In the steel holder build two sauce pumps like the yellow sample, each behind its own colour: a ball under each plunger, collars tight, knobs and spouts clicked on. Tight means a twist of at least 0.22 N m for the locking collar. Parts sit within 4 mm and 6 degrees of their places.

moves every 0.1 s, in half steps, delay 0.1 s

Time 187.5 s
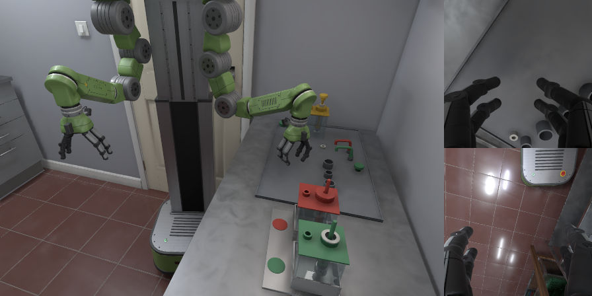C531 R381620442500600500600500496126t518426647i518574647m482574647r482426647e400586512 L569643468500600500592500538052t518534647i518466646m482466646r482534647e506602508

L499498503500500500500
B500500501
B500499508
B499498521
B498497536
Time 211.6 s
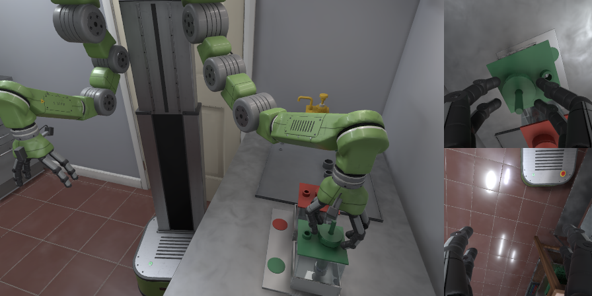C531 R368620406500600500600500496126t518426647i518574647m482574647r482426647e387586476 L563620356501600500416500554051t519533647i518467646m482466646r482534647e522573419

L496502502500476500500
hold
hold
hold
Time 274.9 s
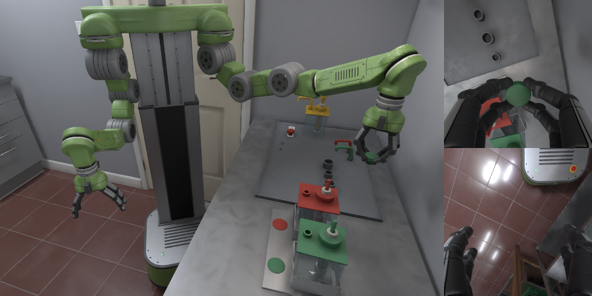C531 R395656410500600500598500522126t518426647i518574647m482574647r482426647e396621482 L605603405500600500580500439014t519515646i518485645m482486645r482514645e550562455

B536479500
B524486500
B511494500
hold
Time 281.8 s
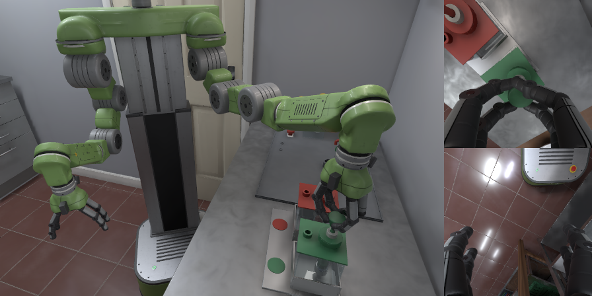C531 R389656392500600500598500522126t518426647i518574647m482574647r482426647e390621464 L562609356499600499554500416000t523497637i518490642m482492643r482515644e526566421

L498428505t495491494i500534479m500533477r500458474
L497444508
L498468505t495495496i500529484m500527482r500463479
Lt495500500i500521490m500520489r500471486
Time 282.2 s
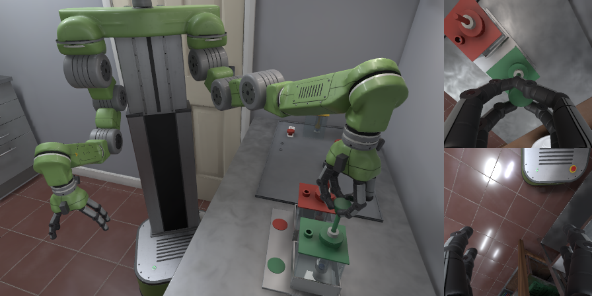C531 R390656392500600500598500522126t518426647i518574647m482574647r482426647e390621465 L563597356499600499554500416000t523498639i518490643m482493643r482516645e526556420

Lt495503501i500516493m500515492r500475489
Lt495503501i500515493m500514492r500476490
Lt495504502i500514494m500513493r500477491
Li500513495m500512494r500477491
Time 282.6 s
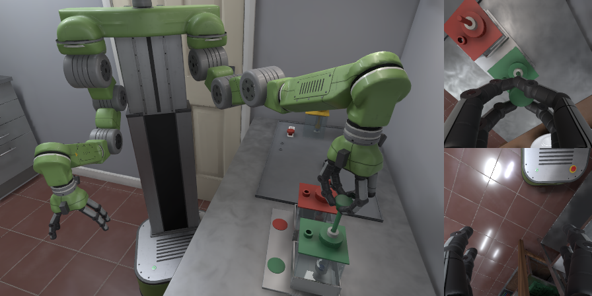C531 R390656392500600500598500522126t518426647i518574647m482574647r482426647e390621465 L563596355499600499554500416000t523500639i518490643m482492644r482518646e526555420

L496504506t496504502i500512495m500511494r500478491
L496516506t496505502i500511495m500510494r500479492
L494534507i500510496m500509495r500480493
L493552510t496506502i500509496m500508495r500481493
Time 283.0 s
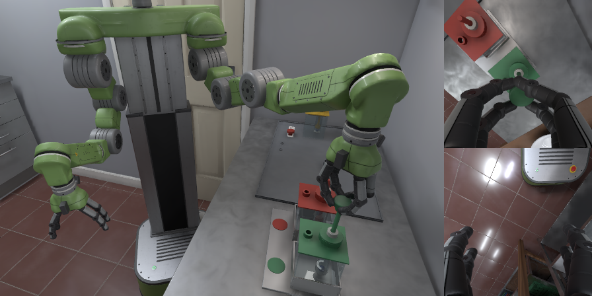C531 R390656393500600500598500522126t518426647i518574647m482574647r482426647e390621465 L563597356500600499554500416000t523501640i518490644m482492644r482518646e526556421

L493556510
L494544507t496504502i500511495m500510495r500480492
L496524506t496501500i500515493m500514493r500476490
Lt496499500i500517492m500516492r500474489
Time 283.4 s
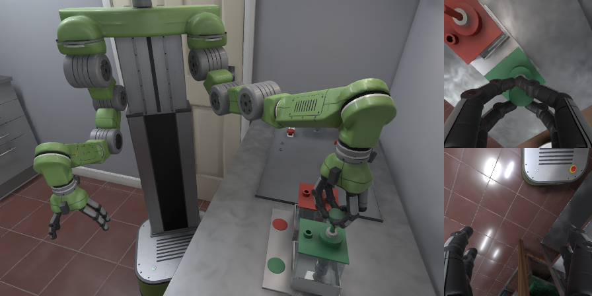C531 R390656392500600500598500522126t518426647i518574647m482574647r482426647e390621465 L562607357500600500554500416000t523502640i518490644m482492644r482518646e525566422

Lt496498499i500518490m500517490r500472487
Lt496496498i500521488m500520488r500469485
Lt496494496i500524486m500522486r500467483
L497502503501500502500t496496497i500521488m500520488r500469485
Lt497505501i500508495m500507496r500483493
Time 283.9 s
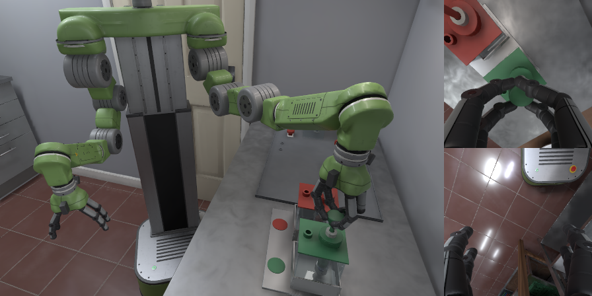C531 R390656392500600500598500522126t518426647i518574647m482574647r482426647e390621465 L562608357500600499554499416000t523502640i518490644m482492643r482518645e525567422

L497502503t497518506i500491502m500489502r500501500
Lt497524507i500483503m500481503r500508501
Lt496527507i500482503m500480503r500508501
Lt496527506i500489502m500488502r500503500
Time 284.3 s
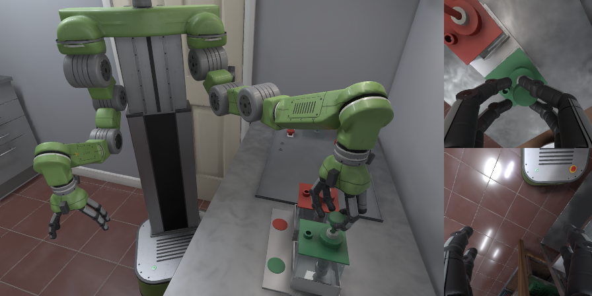C531 R390656393500600500598500522126t518426647i518574647m482574647r482426647e390621465 L562608357500600499554500416015t522510642i518480646m482480646r482528647e525567422

Lt496526505i500496500m500496500
Lt495526505r500495500
L498504496t495525504i500501500m500501500r500492499
L498494496t494525504r500490499
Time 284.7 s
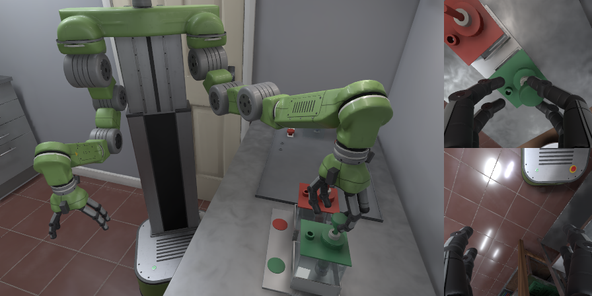C531 R390656393500600500598500522126t518426647i518574647m482574647r482426647e390621464 L562608358500600499555499416031t522520644i518473646m482473646r482535647e525566422

L499484498t495513502i500501500r500495499
L499470503t500477496i500518495m500517495r500485496
L496472506t502497499i500499500m500500501r500499500
L496482506t502503499i500496501m500496501
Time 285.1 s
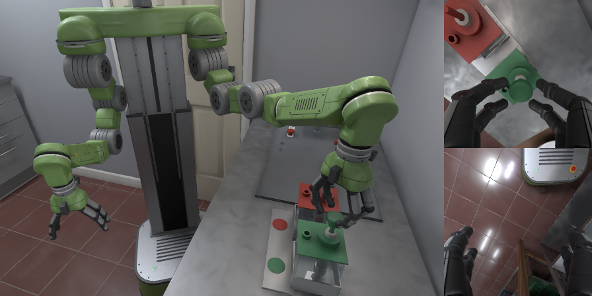C531 R390656392500600500598500522126t518426647i518574647m482574647r482426647e390621464 L562605357499600500554500416030t517527646i518482645m482481645r482522645e525564422

Lt501503501
Lt500495500r500503501
Lt500495500
Lt500496500i500502500m500502500r500498500
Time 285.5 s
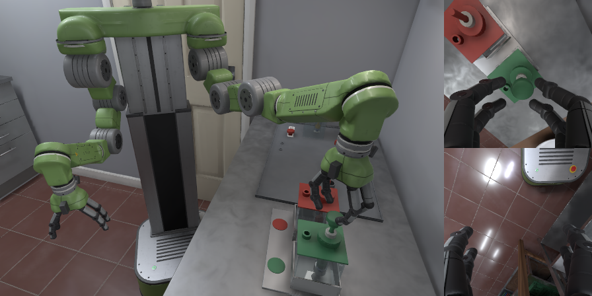C531 R390656392500600500598500522126t518426647i518574647m482574647r482426647e390621465 L562603357499600500554500416040t518530647i518474647m482474647r482526647e525562422

L497496503t500488497i500517495m500518495r500482495
L498486505498500496500t500492497i500512496m500513496r500487496
L502474510498498495500t500502500i500498500m500498500r500502500
L520470530497498488500t500511502i500483503m500482503r500518503
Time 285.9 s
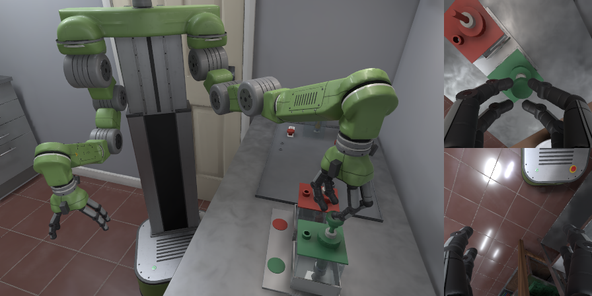C531 R390656392500600500598500522126t518426647i518574647m482574647r482426647e390621465 L562603357500600499554500416020t518521644i518486643m482486643r482514643e525562422

L542474554496496482500t500511502i500482503m500482503r500518503
L564486579496494477500t500506501i500489501
L577498595496494476500
L581506604496494476500
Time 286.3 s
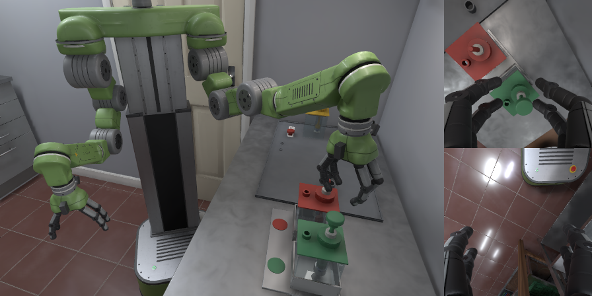C531 R390656392500600500598500522126t518426647i518574647m482574647r482426647e390621465 L570598366512599496556490418048t518532647i518469646m482469646r482531646e525565429

L580508606498494475500
L575510609500494476500
L570512611502494479500
L562512615510494487500
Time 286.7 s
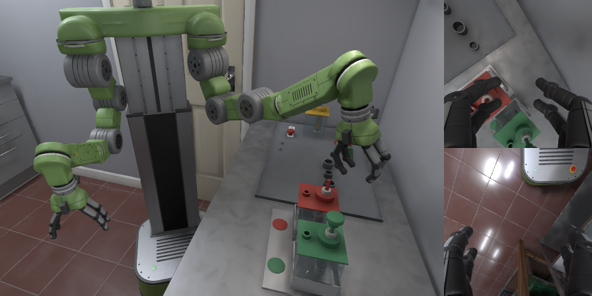C531 R390656393500600500598500522126t518426647i518574647m482574647r482426647e390621465 L590600390530595494557477421050t518533647i518467646m482467647r482533647e526577443

L557514617516494493500
L551516619521494497500
L546518622523494498500
L540518624524492500500
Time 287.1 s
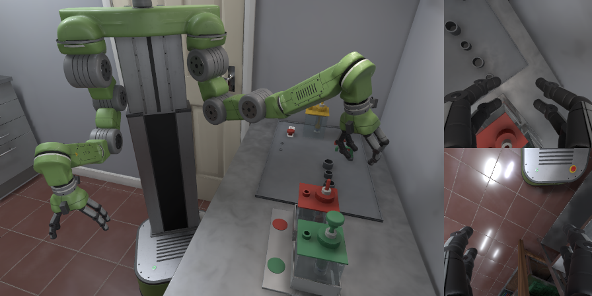C531 R390656393500600500598500522126t518426647i518574647m482574647r482426647e390621464 L601602411535594503558481421050t518533647i518467646m482467647r482533647e528581453

L536518624522492501500
L530520625522492499500
L521524626522492499500
L511526627521494497500
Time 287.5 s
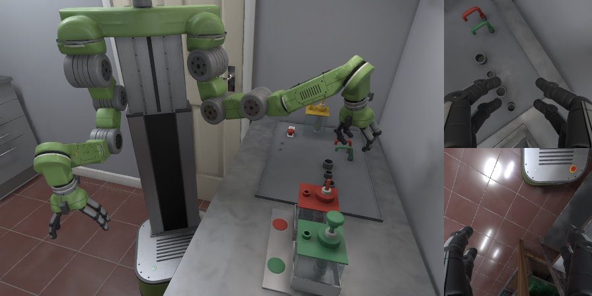C531 R390656393500600500598500522126t518426647i518574647m482574647r482426647e390621464 L610607440535591521563494422050t518533647i518467646m482467647r482533647e529583462

L503528628519494494500
L492530629518494486500
L482532626516494482500
L470536623515494480500
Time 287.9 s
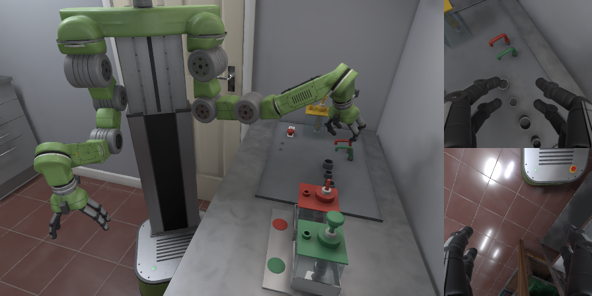C531 R390656393500600500598500522126t518426647i518574647m482574647r482426647e390621464 L611613467539586533566499425050t518533647i518467646m482467647r482533647e524591472

L464538621515494480500
L459540619513494481500
L456540618513494481500
L452542618514494483500
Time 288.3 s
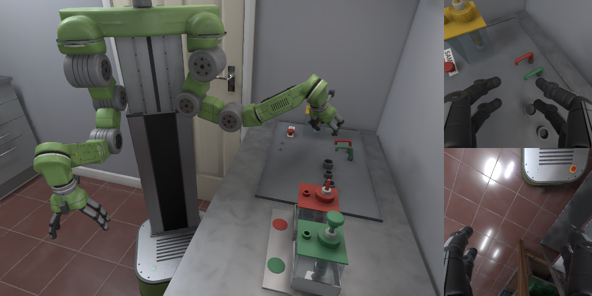C531 R390656393500600500598500522126t518426647i518574647m482574647r482426647e390621464 L605620489548577541568497427050t518533647i518467646m482467647r482533647e509605483

L449544617514494483500
L445546612513494485500
L442546609513492490500
L435548606513492494500
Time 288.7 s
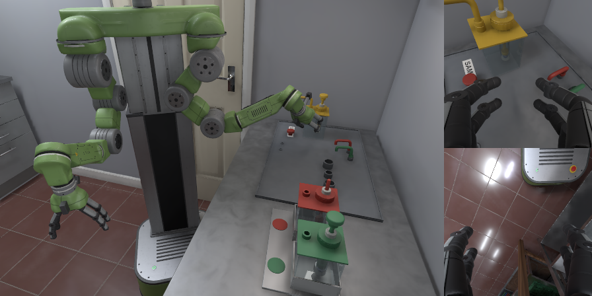C531 R390656393500600500598500522126t518426647i518574647m482574647r482426647e390621464 L595630516556566550570495429050t518533647i518467646m482467647r482533647e490615489

L434548602514494496500
L438546591512494497500
L447540578512494497500
L468532556
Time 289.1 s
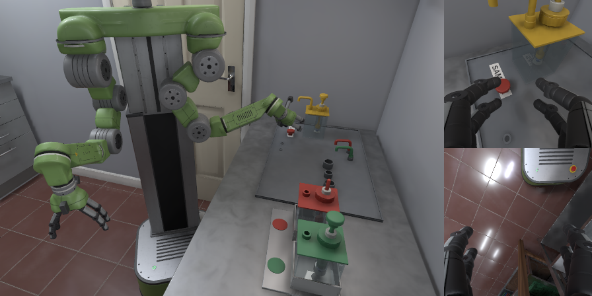C531 R390656393500600500598500522126t518426647i518574647m482574647r482426647e390621464 L583638534555561557573498431050t518533647i518467646m482467647r482533647e475619488

L489526534506498499500
L500516515
hold
hold
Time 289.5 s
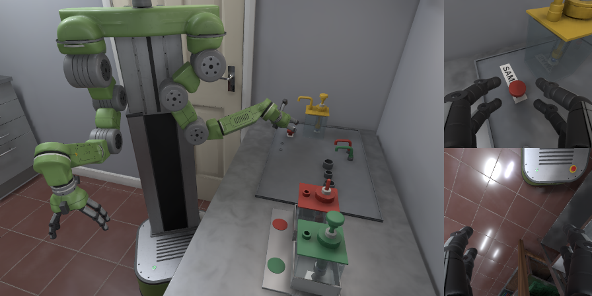C531 R390656393500600500598500522126t518426647i518574647m482574647r482426647e390621464 L580644543555557561574500433050t518533647i518467646m482467647r482533647e472620485

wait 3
L500500500
L502502499
hold
L500500500
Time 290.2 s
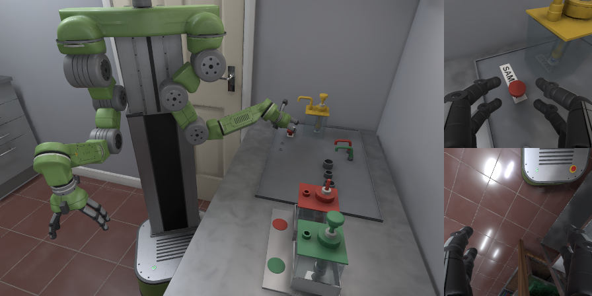C531 R390656393500600500598500522126t518426647i518574647m482574647r482426647e390621464 L580644543555557561574500433050t518533647i518467646m482467647r482533647e472620486

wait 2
L504506509
L510514517499498498500
L521526528
L530534537
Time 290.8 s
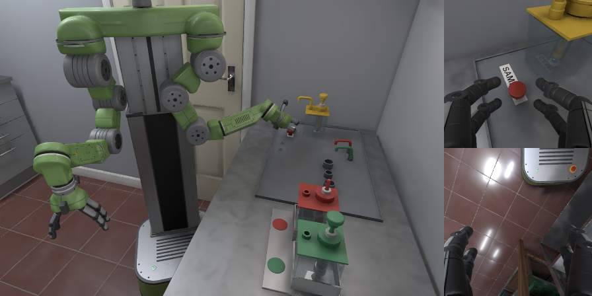C531 R390656393500600500598500522126t518426647i518574647m482574647r482426647e390621464 L580645544555557561574500433050t518533647i518467646m482467647r482533647e473621486

L527532536
L518522525
L510510513
hold
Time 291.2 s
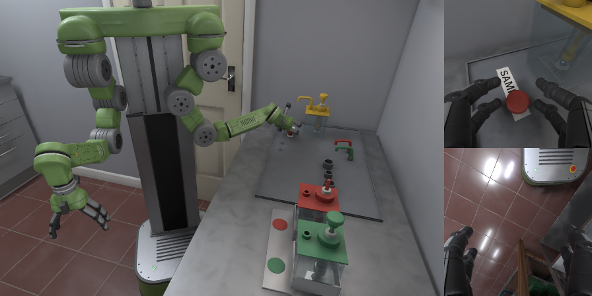C531 R390656393500600500598500522126t518426647i518574647m482574647r482426647e390621464 L586651550555557561575500434050t518533647i518467646m482467647r482533647e480623487

hold
hold
Lt500498500i500502500m500502500r500498500
Lt500492500i500507500m500508500r500492500
Lt500488500i500512500m500512500r500488500
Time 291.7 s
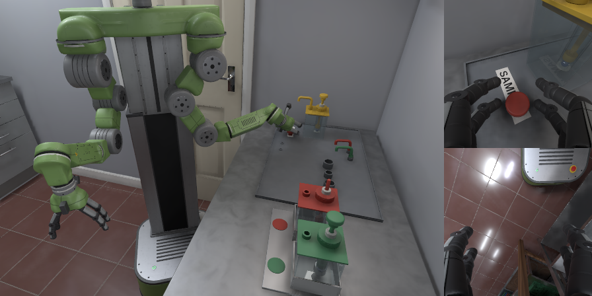C531 R390656393500600500598500522126t518426647i518574647m482574647r482426647e390621464 L587652551555557561575499433049t518533647i518468646m482467647r482533647e480624487

Lt500492500i500508500m500508500r500492500
Lt500496499i500506499m500506499r500494499
Lt500494497i500510497m500512496r500488496
Lt500489496i500516494m500519493r500481493
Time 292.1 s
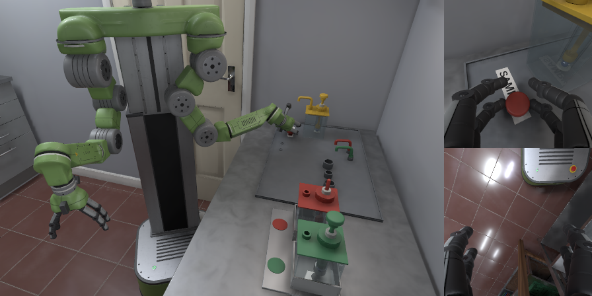C531 R390656393500600500598500522126t518426647i518574647m482574647r482426647e390621464 L587652551555557561575499433029t518522647i518477646m482475647r482525647e480624487

Li500514495m500520493r500480493
Li500508497
hold
hold
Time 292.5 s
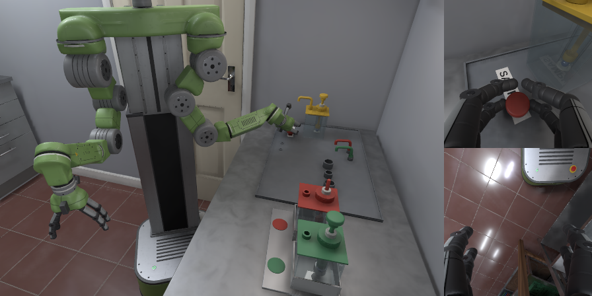C531 R390656393500600500598500522126t518426647i518574647m482574647r482426647e390621464 L587652551555557561575499433003t518511643i518493641m482476646r482524646e480624487

hold
L497498499
L492492493
L483482481
L470468467
L463454457
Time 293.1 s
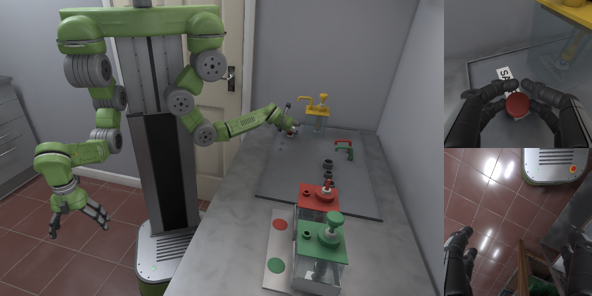C531 R390656393500600500598500522126t518426647i518574647m482574647r482426647e390621464 L586651550555557561575500433002t518511643i518493641m482476646r482524646e478623487

L477428464500504500500
L502406475500510500500
L537402466500514500500
L564416443500518500500
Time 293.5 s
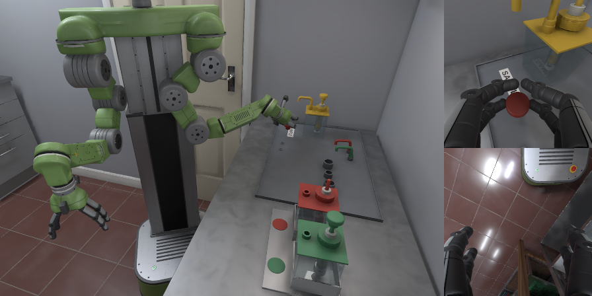C531 R389656393500600500598500522126t518426647i518574647m482574647r482426647e390621464 L581636542557557559572499431002t518511643i518493641m482476646r482524646e473619486

L586446422500518500500
L593474408500516500500
L585492396500514500500
L574496386500516500500
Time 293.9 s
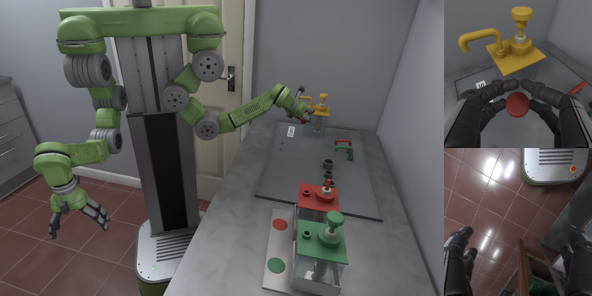C531 R390656393500600500598500522126t518426647i518574647m482574647r482426647e390621464 L594625529563557553565500424002t518511643i518493641m482476646r482524646e486617489

L552498376498516501500
L532496370498516501500
L512496365499516498500
L499500367499516498500
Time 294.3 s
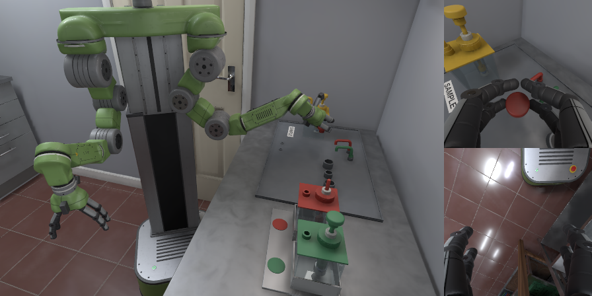C531 R390656393500600500598500522126t518426647i518574647m482574647r482426647e390621464 L608624501568557546556500417002t518511643i518493641m482476646r482524646e496616487

L494512380498516501500
L493526402498514501500
L495534441498510501500
L498534475498508501500
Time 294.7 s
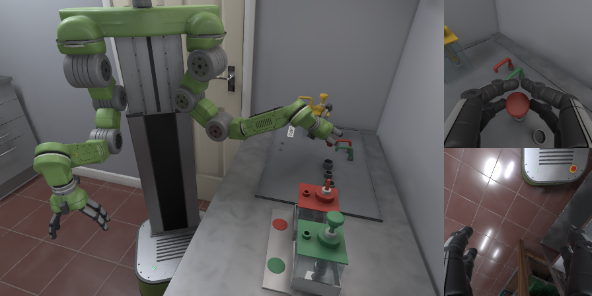C531 R390656392500600500598500522126t518426647i518574647m482574647r482426647e390621464 L607626476572557539547500412002t518511643i518493641m482476646r482524646e497616484

L498522496
L496508502499502498500
L497500503
L499500503500500500500
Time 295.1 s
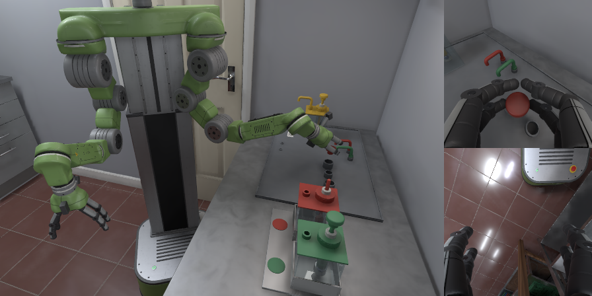C531 R390656393500600500598500522126t518426647i518574647m482574647r482426647e390621464 L607631472574557536544500410002t518511643i518493641m482476646r482524646e496618484

hold
hold
hold
R498496501 L499494503
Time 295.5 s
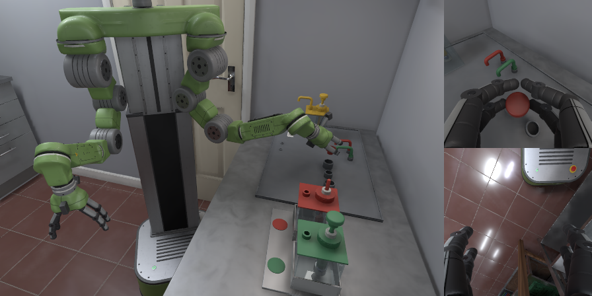C531 R390656392500600500598500522126t518426647i518574647m482574647r482426647e390621464 L607631472574557536544500410002t518511643i518493641m482476646r482524646e496618484

R498486501e500486500 L498484501e504504498
R499472503e500472500 L498470501e505496498
R499464503e500466500 L498464501e504482498
R498464501e499468498 L499464503e502470499
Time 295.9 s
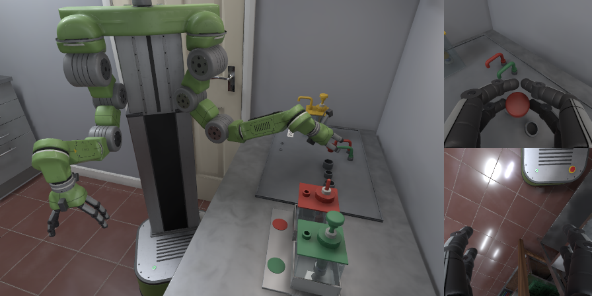C531 R390652392500600500598500522126t518426647i518574647m482574647r482426647e390618464 L607627472574557536544500410002t518511643i518493641m482476646r482524646e497618484

R498468501e500470500 L499468503e502470499
R498472501e499470503 L499470503e501470502
R499470503e500470500 L498468501e498468501
R499468503e500470500 L498468501e500468500
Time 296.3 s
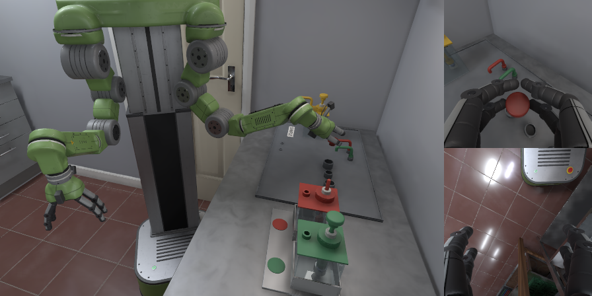C531 R390646392500600500598500522126t518426647i518574647m482574647r482426647e390611464 L607621472574557536544500410002t518511643i518493641m482476646r482524646e497612484

R498468501e500470500 L498468501e500470500
R498472501e500470500 L499470503e501470502
R499468503e500470500 L499468503e500470500
R499468503e500470500 L498468501e500470500
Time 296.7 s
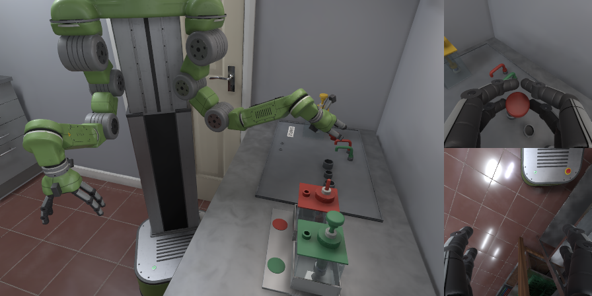C531 R390640392500600500598500522126t518426647i518574647m482574647r482426647e390605464 L607615472574557536544500410002t518511643i518493641m482476646r482524646e497605484

R498470501e500470500 L498470501e500470500
R498472501e500470500 L498470501e500470500
R498470501e500470500 L499468503e500470500
R499470503e500470500 L499468503e501470502
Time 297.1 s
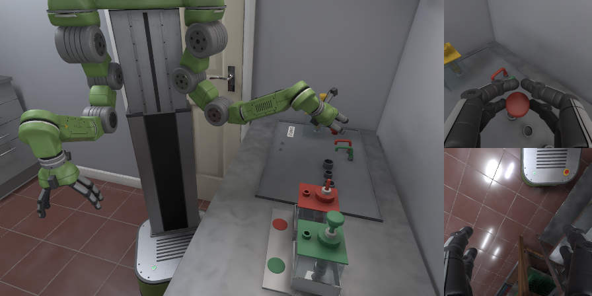C531 R390633392500600500598500522126t518426647i518574647m482574647r482426647e390599464 L607608472574557536544500410002t518511643i518493641m482476646r482524646e497599484

R501468502e500470500 L499468503e501470502
R499468503e500470500 L498470501e500470500
R498470501e500472500 L498470501e500470500
R498476501e500476500 L498474501e499472503
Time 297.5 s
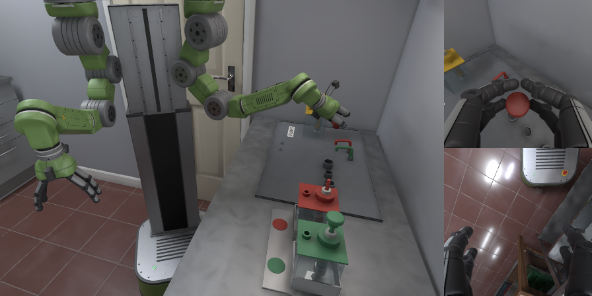C531 R390627393500600500598500522126t518426647i518574647m482574647r482426647e390593464 L607603472574557536544500410002t518511643i518493641m482476646r482524646e497593484

R498486501e499484503 L499484503e497478503
Re500494500
hold
Re500500500 Le500500500
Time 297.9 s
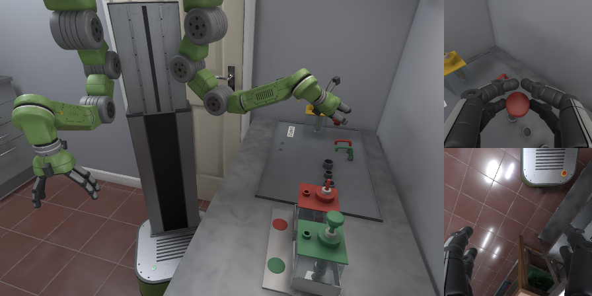C531 R390624392500600500598500522126t518426647i518574647m482574647r482426647e390589464 L607599472574557536544500410002t518511643i518493641m482476646r482524646e497588484

hold
hold
L494500487500504500500
L489498470500508500500
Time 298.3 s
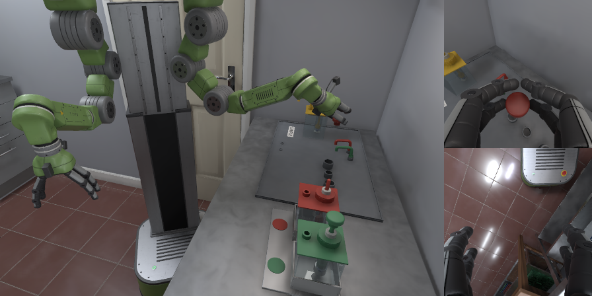C531 R390624392500600500598500522126t518426647i518574647m482574647r482426647e390589464 L607599472574557536544500410002t518511643i518493641m482476646r482524646e497588484

L478498442500514500500
L470498417500520500500
L463498392500526500500
L459498378498528501500
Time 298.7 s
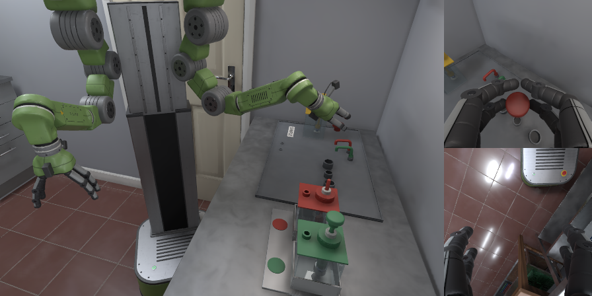C531 R390624392500600500598500522126t518426647i518574647m482574647r482426647e390589464 L603599461577557529536500407002t518511643i518493641m482476646r482524646e495589484

L457498375497530499500
L456500373498532501500
L458500372500532500500
L458498372498532501500
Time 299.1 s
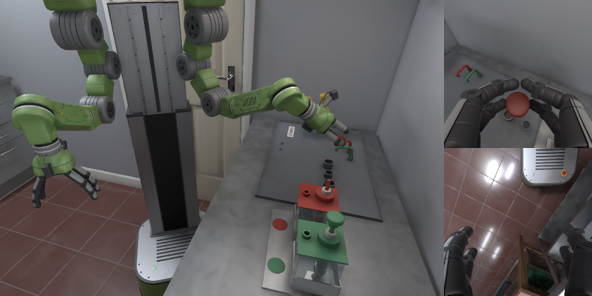C531 R390624392500600500598500522126t518426647i518574647m482574647r482426647e390589464 L594599435581557513516500401002t518511643i518493641m482476646r482524646e495589481

L458498372498532501500
L459498374498532501500
L461498384498530501500
L467498401498526501500
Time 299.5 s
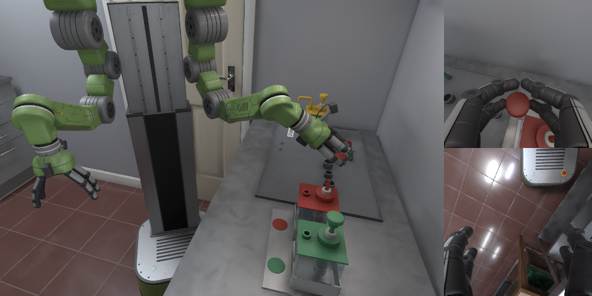C531 R390624392500600500598500522126t518426647i518574647m482574647r482426647e390589464 L586599408582557495494500400002t518511643i518493641m482476646r482524646e496588474

L476498427498520501500
L484498455500514500500
L491498480i500500501
hold
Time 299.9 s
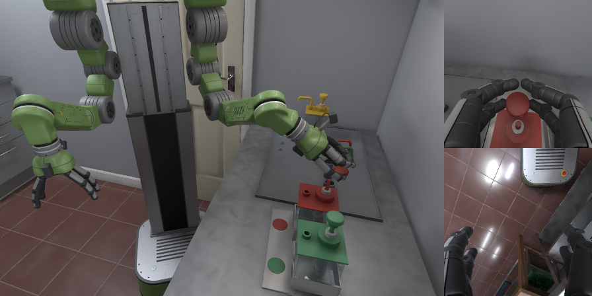C531 R390624392500600500598500522126t518426647i518574647m482574647r482426647e390589464 L580600391580558483480500402001t518511643i518494641m482476646r482524646e497587468

L501498502
Li500500499
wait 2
L499496503
hold
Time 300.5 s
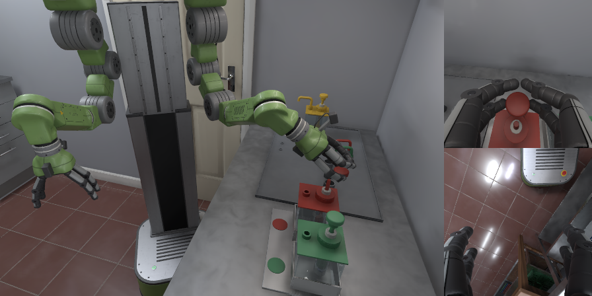C531 R390624392500600500598500522126t518426647i518574647m482574647r482426647e390589464 L580599391580558483479500402001t518511643i518494640m482476646r482524646e497587467

hold
hold
L487500506
L475500509
L469502509499500498500
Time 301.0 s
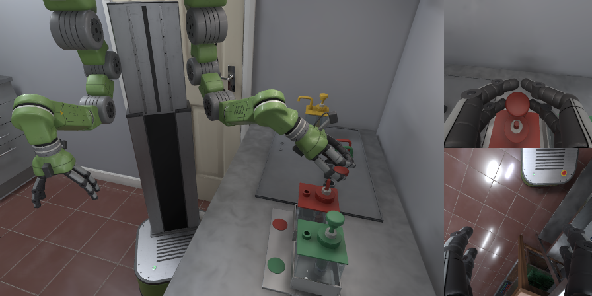C531 R390624392500600500598500522126t518426647i518574647m482574647r482426647e390589464 L579599391580558483479500402002t518511643i518493640m482476646r482524646e497587468

L474504510
L483508506
L493512503
R501500502 L499514503
